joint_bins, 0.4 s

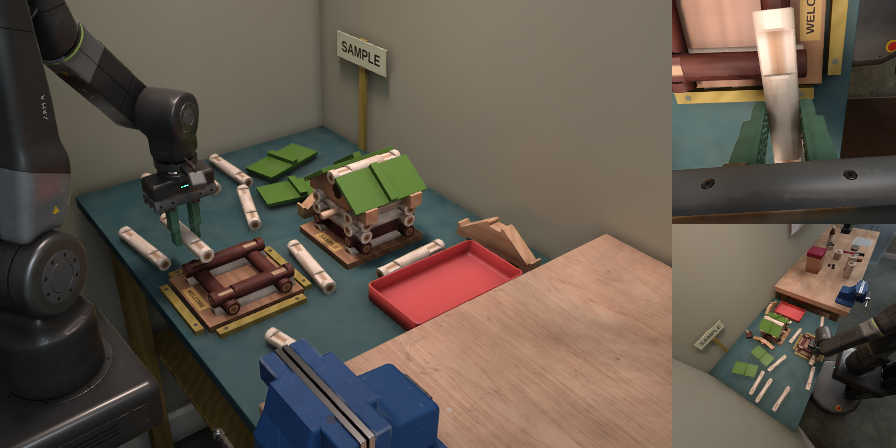R joints -30 17 121 1 42 120, 334 86 91, 0 1 -100, -100 1 0, 25. Torso joints 447. Base. Camera -93 -884 743, 52 67 -52, 79 -62 -1

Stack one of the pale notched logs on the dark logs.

176 126 135 130 124 88 1 128 128 128 128
